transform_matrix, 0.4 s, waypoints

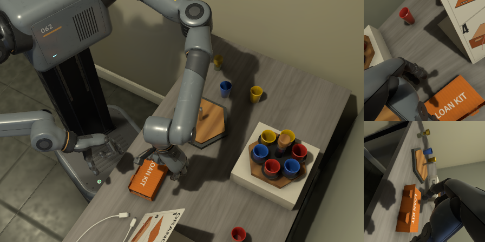R 432 -118 115, 61 8 -79, 0 100 9, 57, tips 17 -4 123, 28 96 124, 6 44 75, -13 41 67. L 555 -1 128, -47 -14 -87, -78 -39 49, 83, tips 17 3 123, 28 -97 125, 6 -96 125, -17 -96 121. Camera 1038 -282 1307, -41 31 -86, 62 78 -2
right matrix: -0.794 -0.005 0.608 0.432 0.053 0.996 0.078 -0.118 -0.605 0.094 -0.790 0.115; gripper: 0.057; thumb: 0.017 -0.004 0.123; index: 0.028 0.096 0.124; middle: 0.006 0.044 0.075; ring: -0.013 0.041 0.067
left matrix: 0.407 -0.781 -0.473 0.555 -0.911 -0.389 -0.140 -0.001 -0.074 0.488 -0.870 0.128; gripper: 0.083; thumb: 0.017 0.003 0.123; index: 0.028 -0.097 0.125; middle: 0.006 -0.096 0.125; ring: -0.017 -0.096 0.121

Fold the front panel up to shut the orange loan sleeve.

done
